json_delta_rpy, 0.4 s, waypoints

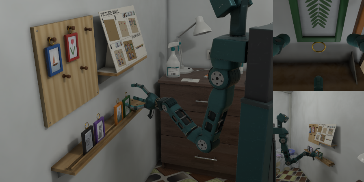R 619 55 884, 89 42 17, -45 74 50, 106, tips 0 -61 153, 53 31 153, -53 31 152. Base. Camera -629 1132 1473, 71 -63 -32, -67 -74 -4

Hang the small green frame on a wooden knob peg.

{"arm": {"position": {"x": 23.1, "y": 11.4, "z": 1.6}, "rotation": {"roll": 0.0, "pitch": 0.2, "yaw": -0.2}, "thumb": {"thumb_x": 0.0, "thumb_y": -0.3, "thumb_z": 0.0}, "index": {"index_x": 0.2, "index_y": -0.2, "index_z": 0.0}, "middle": {"middle_x": 0.1, "middle_y": -0.3, "middle_z": 0.0}}}
